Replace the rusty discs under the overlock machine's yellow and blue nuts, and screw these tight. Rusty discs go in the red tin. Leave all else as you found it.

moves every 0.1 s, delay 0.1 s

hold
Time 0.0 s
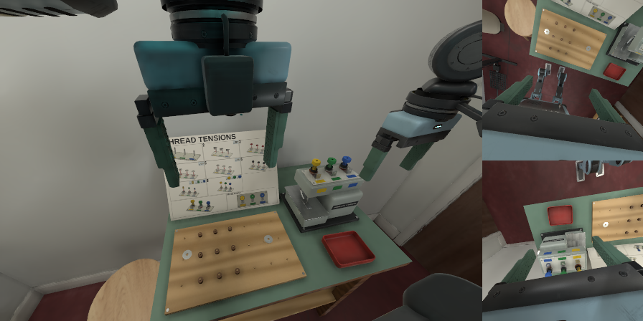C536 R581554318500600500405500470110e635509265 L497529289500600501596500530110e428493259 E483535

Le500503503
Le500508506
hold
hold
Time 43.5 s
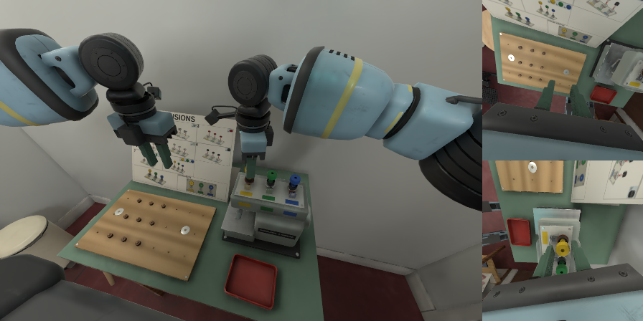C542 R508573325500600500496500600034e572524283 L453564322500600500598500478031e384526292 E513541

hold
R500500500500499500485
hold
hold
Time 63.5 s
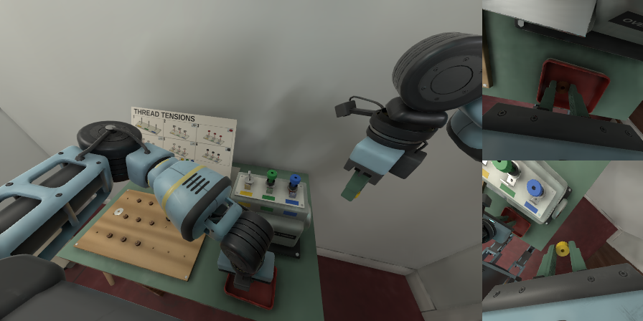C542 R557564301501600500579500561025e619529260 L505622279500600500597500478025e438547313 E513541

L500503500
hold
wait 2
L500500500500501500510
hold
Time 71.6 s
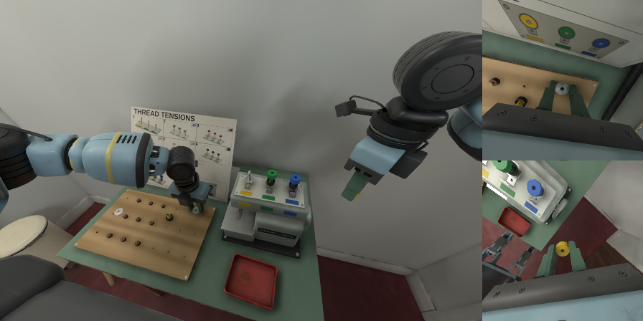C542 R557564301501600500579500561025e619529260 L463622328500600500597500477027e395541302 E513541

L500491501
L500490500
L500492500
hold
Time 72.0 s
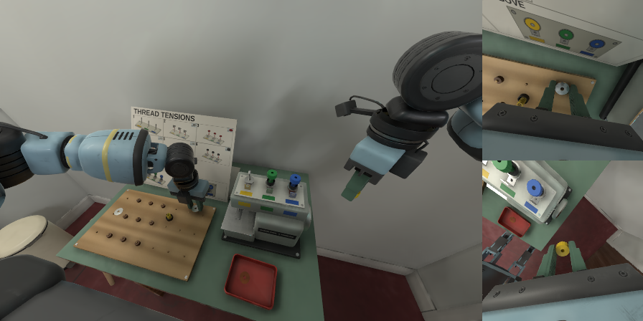C542 R557564301501600500579500561025e619529260 L463619328500600500597500477027e394540301 E513541

hold
L500500500
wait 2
L505491500
L510481500
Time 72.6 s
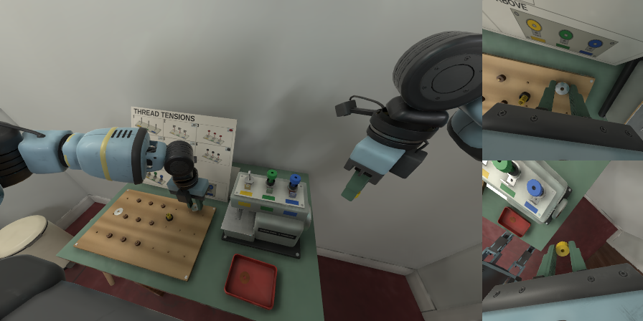C542 R557564301501600500579500561025e619529260 L463618328500600500597500477027e394540301 E513541

L517470499
L522463499e513482506
L524458499e518477507
L524456499
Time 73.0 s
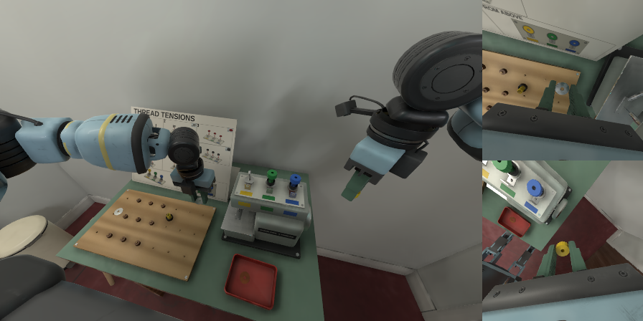C542 R557564300501600500579500561025e619529260 L470605327500600501597500477027e398534303 E513541

L524455499
L525456499
L525455499e523478504
L526456499e523475502
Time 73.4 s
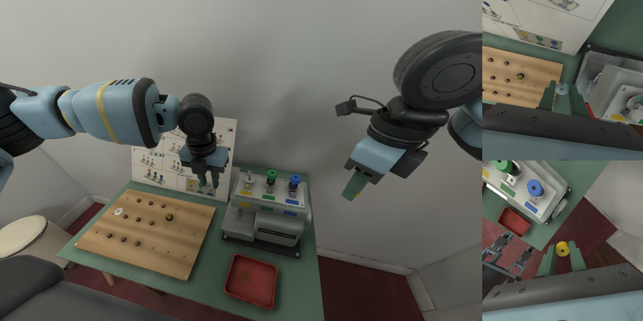C542 R557564300501600500579500561025e619529260 L481586327500600500597500477027e406525305 E513541

R500500500 L529459499
L533465498
L538477498
L540490498
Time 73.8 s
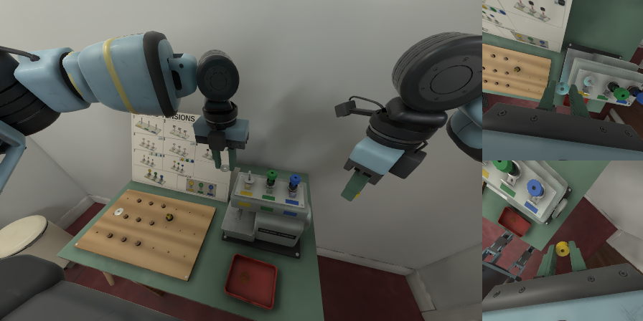C542 R557564301501600500579500561025e619529260 L493568326500600500597500477027e419516307 E513541

L532500499501500500500
L520505499e518498501
L509509500
L503510500
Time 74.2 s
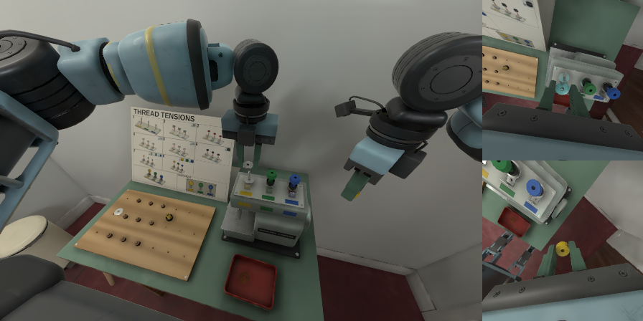C542 R557564301501600499579500561025e619529260 L507566325500600501597500477027e432514308 E513541

L500507500
hold
hold
hold
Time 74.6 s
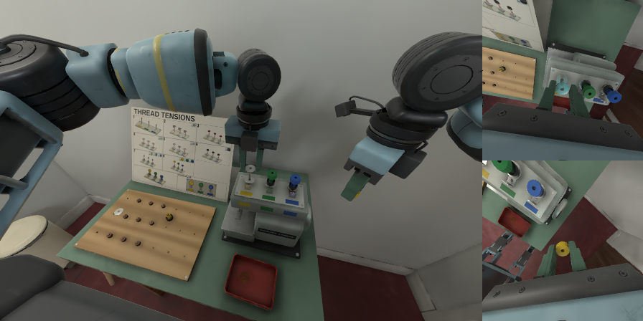C542 R557564301501600500579500561025e619529260 L508569325500600501597500477027e432515309 E513541

hold
L499503500
L499505500
L500506500
L500506500
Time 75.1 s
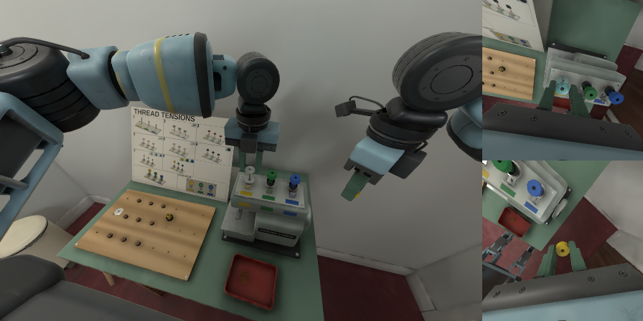C542 R557564301501600500579500561025e619529260 L508571325500600501597500477027e432516309 E513541

L500508500
L500510500
L500513500
L500515500
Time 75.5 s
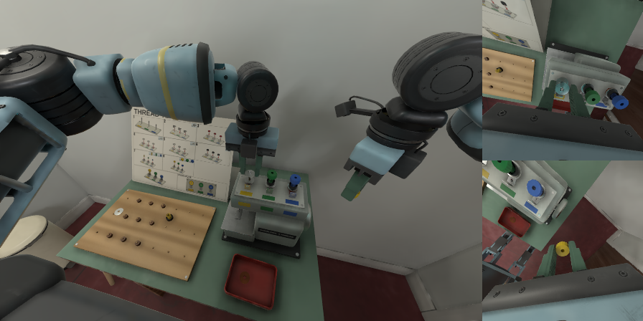C542 R557564301501600500579500561025e619529260 L508575325500600501597500477027e432518310 E513541

L500512500
L500508500
hold
hold
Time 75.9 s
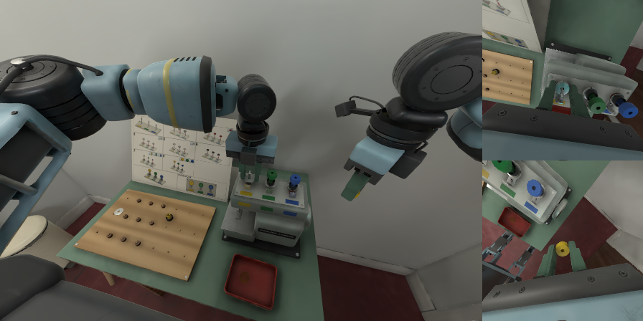C542 R557564301501600500579500561025e619529260 L508579325500600501597500477027e432520310 E513541

L500500500
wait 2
L500500500499500500510
L500500500499500500507
L500500500500500500500
hold
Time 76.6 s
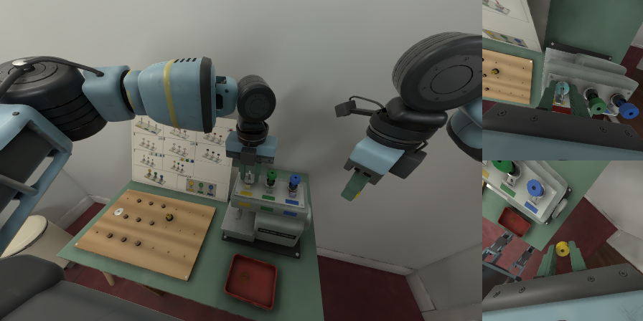C542 R557564301501600500579500561025e619529260 L508579325500600500597500477027e432521311 E513541

hold
hold
hold
hold
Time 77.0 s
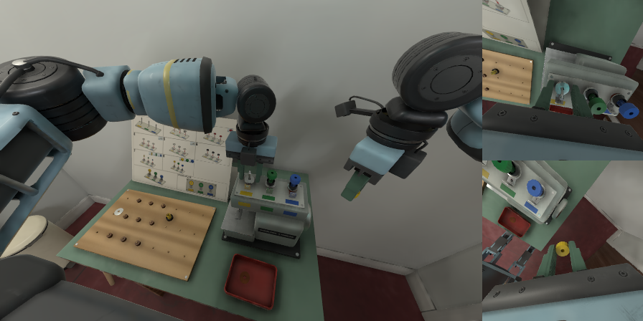C542 R557564301501600500579500561025e619529260 L508579325500600500597500477034e432521311 E513541

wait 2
L500490500
L500480500e499487496
L499473500
L495473499
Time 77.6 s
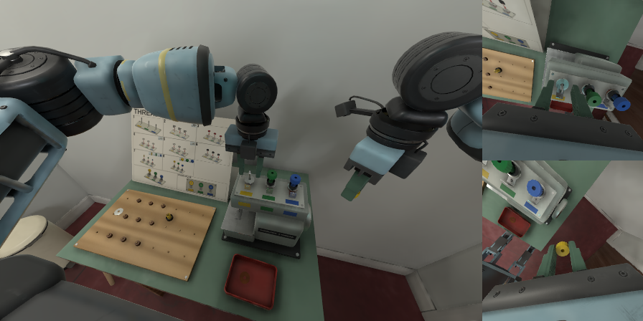C542 R557564301501600499579500561025e619529260 L507574325500600500597500477034e432518310 E513541

L481480498
L466492497
L456507497
L454520497e456508492
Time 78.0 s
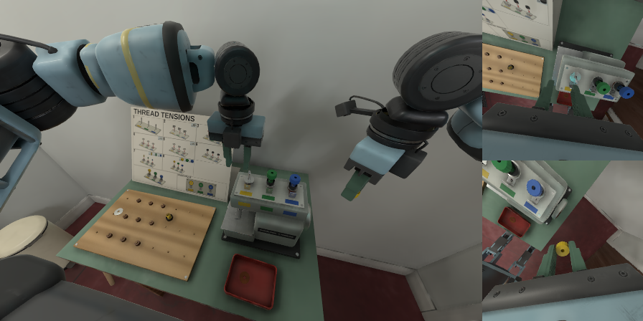C542 R557564301501600500579500561025e619529260 L497567324500600501597500477034e424515308 E513541

L457529496e458512491
L460532496
L460534496
L460535496
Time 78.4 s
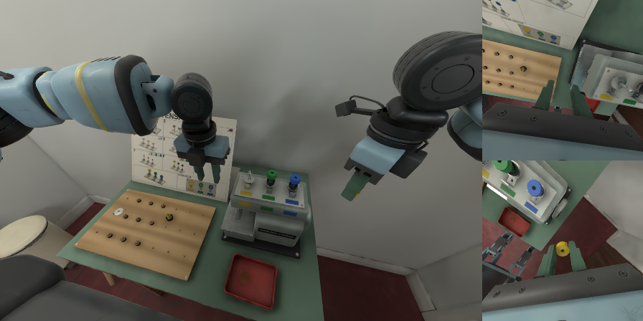C542 R557564301501600500579500561025e619529260 L478580323500600501597500477034e405520304 E513541

L459535496
L460534496
L460534496e468516480
L460534497e470514478
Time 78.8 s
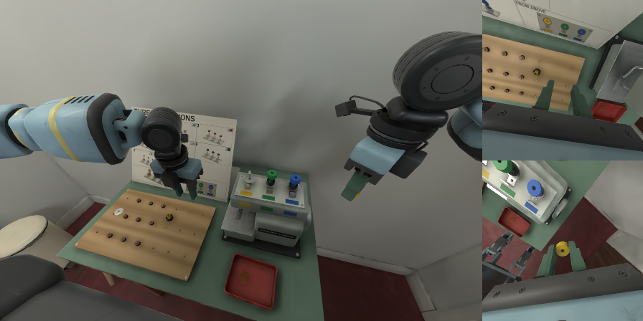C542 R557564301501600500579500561025e619529260 L460595321500600500597500477034e390530297 E513541

L462532497
L466529497
L476523498
L486518499
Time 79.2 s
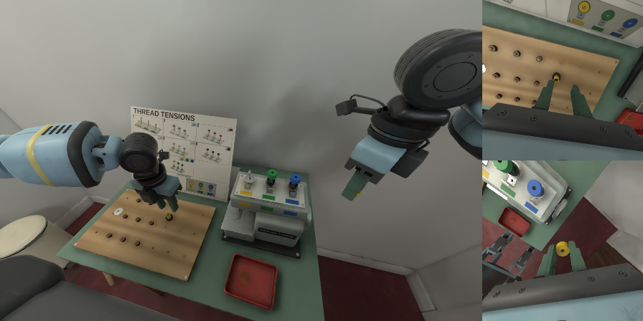C542 R557563300501600500579500561025e619529260 L445608320500600500597500477034e377536288 E513541

L494514499
L498511499
L499507500
hold
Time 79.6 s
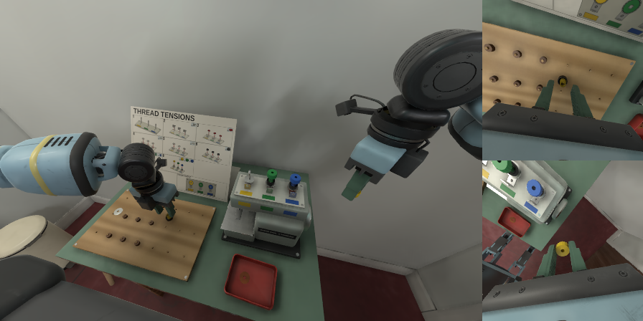C542 R557563300501600500579500561025e619529260 L442614319500600500597500477034e375539285 E513541

hold
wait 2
L501507500
L501514500
L500516500
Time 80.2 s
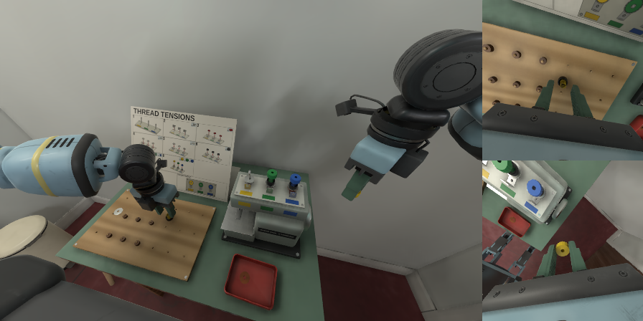C542 R557563300501600500579500561025e619529260 L442616319500600501597500477034e376540286 E513541

L500514500
L500509499
hold
L500500500
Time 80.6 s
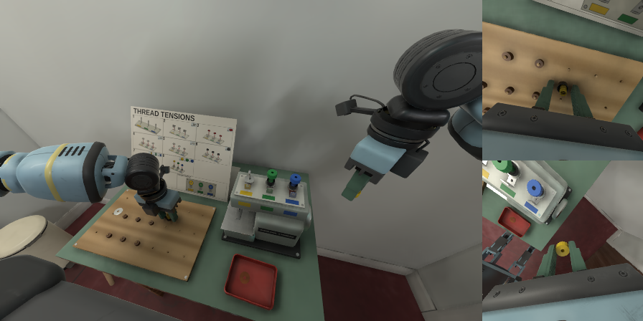C542 R557563300501600500579500561025e619529260 L442621319500600500597500477034e376542287 E513541

hold
hold
L500500500500500500485
hold
hold
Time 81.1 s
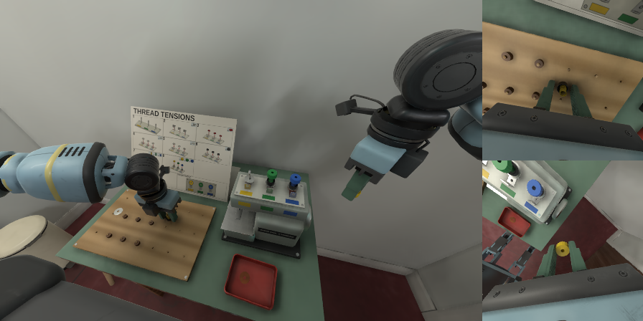C542 R557563300501600500579500561025e619529260 L442622319500600501597500477024e376542287 E513541

hold
L500498500
L500495500
L500492500e499493499
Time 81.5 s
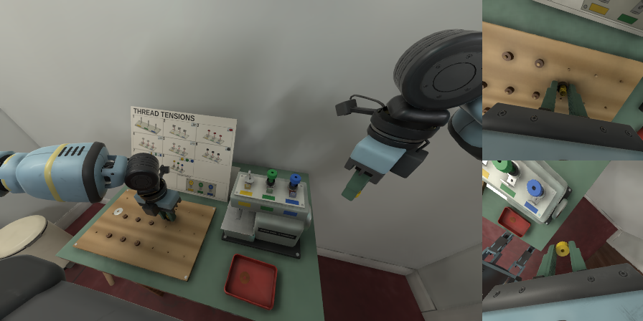C542 R557563300501600500579500561025e619529260 L442621319500600500597500477021e376542287 E513541

L500492500
L501494501
hold
L500499500
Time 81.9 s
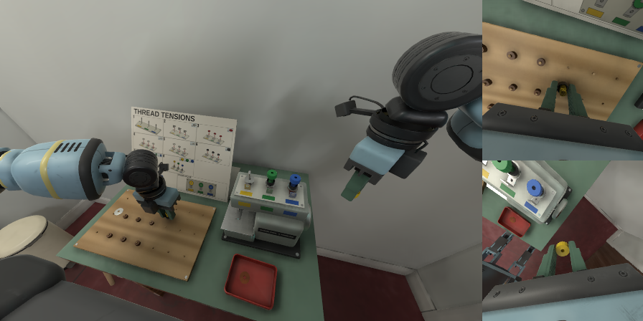C542 R557564301501600499579500561025e619529260 L442619320500600501597500477021e376540287 E513541

hold
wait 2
L506493500
L514486501
L523478502
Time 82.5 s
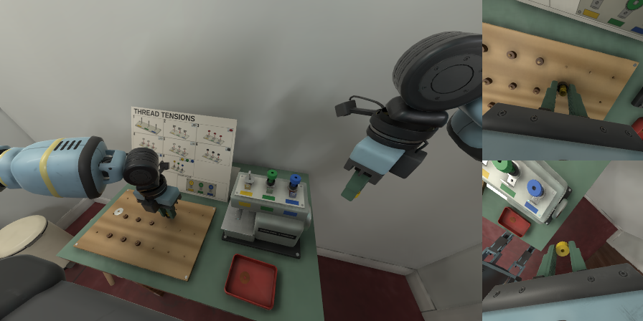C542 R557564301501600500579500561025e619529260 L444616319500600500597500477021e377540287 E513541

L528472503
L531468503
L531468502
L531468502e523482516
